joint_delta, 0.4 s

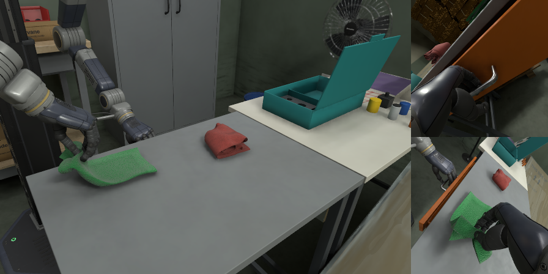R joints -3 32 -12 73 37 -89 -63, 498 -27 903, -1 -5 -100, 15 99 -5, 0, tips 15 45 121, 21 59 126, 4 59 126, -12 51 122, -28 53 109. L joints 3 -27 1 79 3 5 -9, 355 221 708, 34 9 -94, -94 1 -34, 24, tips 15 -26 124, 21 -67 125, 4 -64 125, -12 -68 122, -28 -70 110. Torso joints 669. Base. Camera 1084 -205 1262, -62 61 -49, 68 73 3

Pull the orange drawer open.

R500500500501500500501500t505532480i499474488m501487494r500500500l500500500 L496501502504499487499487t500493500i500509500m500508501r500510500l500501500 B500500500
